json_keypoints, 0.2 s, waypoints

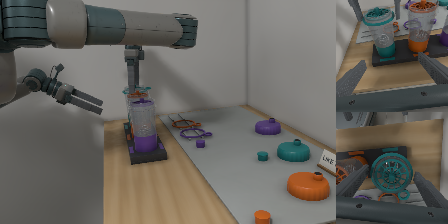R 623 -220 182, -2 6 -100, 96 28 0, 110. L 528 -104 132, 43 -75 -50, -87 -50 0, 128. Base. Camera -540 -792 427, 90 34 -26, 33 -94 -7
{"right": {"points": [625.6, -227.0, 301.3, 560.7, -238.8, 181.8, 685.7, -201.9, 181.3]}, "left": {"points": [476.5, -14.1, 191.8, 463.8, -140.9, 131.5, 592.3, -67.4, 131.5]}, "base": [0.0, 0.0, 0.000]}

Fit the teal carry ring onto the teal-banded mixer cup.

{"right": {"points": [625.1, -226.7, 311.2, 560.2, -238.4, 191.6, 685.2, -201.5, 191.2]}, "left": {"points": [476.4, -14.0, 192.0, 463.7, -140.7, 131.5, 592.2, -67.2, 131.7]}, "base": [0.0, 0.1, 0.000]}
